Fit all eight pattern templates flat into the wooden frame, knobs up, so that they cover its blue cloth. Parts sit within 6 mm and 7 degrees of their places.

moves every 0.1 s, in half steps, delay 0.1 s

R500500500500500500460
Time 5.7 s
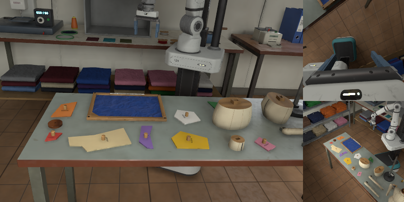C527 R500571601500600500406500533110e565459642

R509504484500494500460
R520512459500486500460
R532520434500478500460
R540526414500472500460
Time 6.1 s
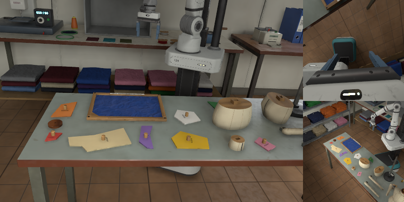C527 R503573595500600500404500527093e564459641

R545530403500468500460
R547530399499468498460
R548530401497468499460
R548528404497468499500
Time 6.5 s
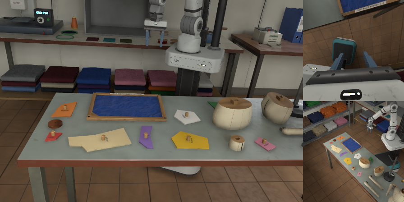C527 R513579574500600500400500504057e558460632

R540524417499472498500
R529520436500478500500
R517512461498486501500
hold
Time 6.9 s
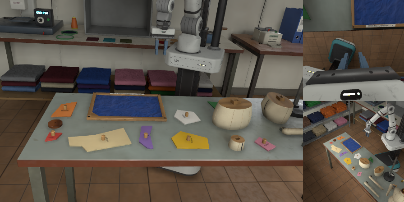C527 R521585558500600500401500485031e555463620

R502500499499500498500
hold
hold
B500500496
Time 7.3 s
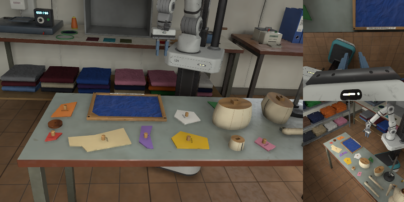C527 R521585557500600500401500484031e554463618

B500500484
B500500466
R498500501 B500500446
B500500429
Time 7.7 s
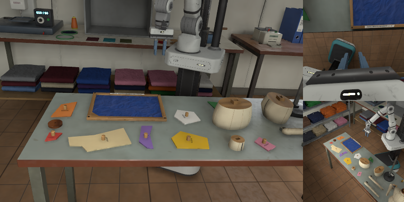C527 R517585559500600500401500488031e553463619

R498500501 B500499415
R497500499 B500499406
R498500501 B500498401
B500497403
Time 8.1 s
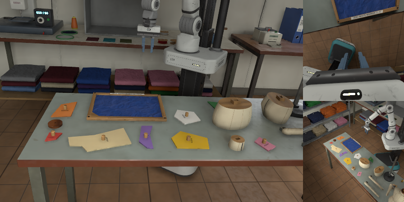C527 R501585570500600500400500505031e548463622

B500495411
B500495422
B500493439
R499500498 B500493459
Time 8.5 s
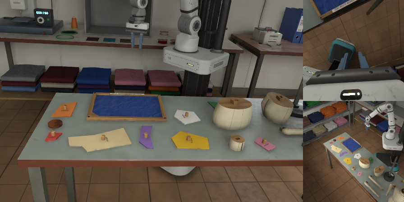C527 R487585585500600500403500523031e542463627

B502493476
B508492486
R498502497 B515492495
B522493503
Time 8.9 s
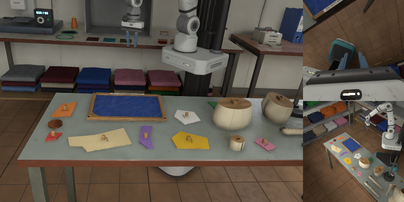C527 R481585589500600500404500530031e539463629

B529493512
B535494516
B540495518
B544495518
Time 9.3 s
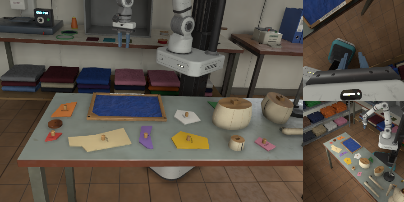C527 R470585581500600500405500531031e529463621

R500500500 B548496518
B550497519
B552498519
B552498519
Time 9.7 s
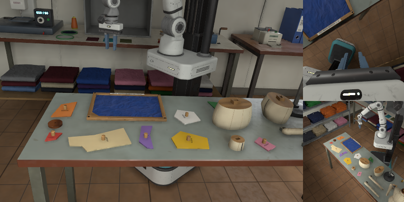C527 R455585566500600500405500531031e515463607

B550499519
B548500519
B545500519
B540501519
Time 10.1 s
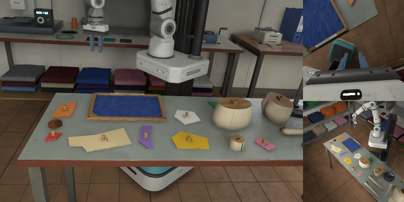C527 R439585552500600500405500531031e499463592

B534501520
R503498501 B527502519
B520502518
R502498503 B513502515
